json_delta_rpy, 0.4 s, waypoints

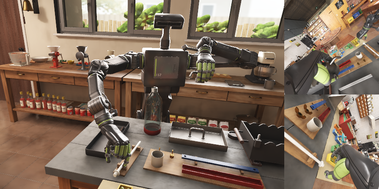R 684 -315 77, 33 -14 -93, 51 86 6, 33, tips 15 14 124, 15 80 126, 6 44 74, -10 40 66, -22 39 59. L 441 79 333, 30 -10 -95, -90 31 -31, 35, tips 15 -19 125, 22 -69 126, 4 -68 126, -13 -62 122, -28 -63 109. Base. Camera 1264 -307 540, -94 13 -32, 12 99 4

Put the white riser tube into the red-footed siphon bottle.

{"right": {"position": {"x": 4.7, "y": -2.4, "z": -44.8}, "rotation": {"roll": -0.5, "pitch": -0.2, "yaw": -0.5}, "grip": 0.22, "thumb": {"thumb_x": 0.0, "thumb_y": 5.7, "thumb_z": 0.0}, "index": {"index_x": 0.0, "index_y": -5.9, "index_z": 0.0}, "middle": {"middle_x": -1.0, "middle_y": 0.0, "middle_z": 0.0}, "ring": {"ring_x": 0.0, "ring_y": 0.0, "ring_z": 1.0}, "little": {"little_x": 1.0, "little_y": 0.0, "little_z": 0.0}}, "left": {"position": {"x": 0.7, "y": 0.0, "z": 0.2}, "rotation": {"roll": 0.0, "pitch": 0.1, "yaw": 0.0}, "grip": 0.21, "thumb": {"thumb_x": 5.0, "thumb_y": -40.0, "thumb_z": -14.0}, "index": {"index_x": -2.2, "index_y": 25.0, "index_z": -9.0}, "middle": {"middle_x": 1.0, "middle_y": 14.0, "middle_z": -5.0}, "ring": {"ring_x": 0.0, "ring_y": 0.1, "ring_z": 0.0}, "little": {"little_x": 0.1, "little_y": 0.0, "little_z": 0.0}}, "base": {"forward": 0.1, "left": 0.0, "turn_left": 0.0}}
